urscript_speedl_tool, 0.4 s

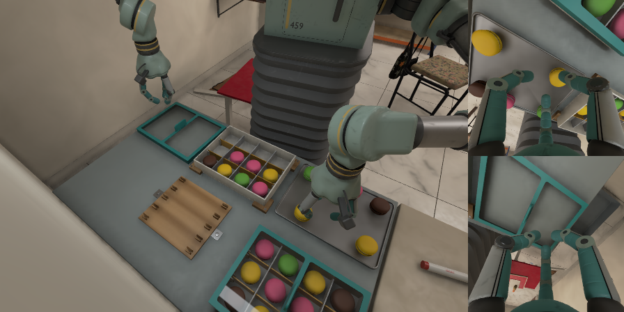R -233 434 627, 0 100 0, -80 0 60, 21, tips 0 -19 147, 16 9 146, -16 9 147. L 188 486 265, 0 100 1, -91 0 -42, 48, tips 0 32 146, 27 -16 147, -28 -16 147. Base. Camera 553, -2 75 66, 100 2 0

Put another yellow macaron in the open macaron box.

speedl(in_tool([0.000, 0.000, 0.000, 0.00, 0.00, 0.00]), a=5) # right
rq_move(216) # right
set_thumb([0.000, 0.000, 0.000]) # right
set_index([0.000, 0.000, 0.000]) # right
set_middle([0.000, 0.000, 0.000]) # right
speedl(in_tool([-0.030, 0.024, 0.001, 0.00, 0.00, 0.00]), a=5) # left
rq_move(169) # left
set_thumb([0.000, 0.000, 0.000]) # left
set_index([0.000, 0.000, 0.000]) # left
set_middle([0.000, 0.000, 0.000]) # left
set_base([0.000, 0.000, 0.000])
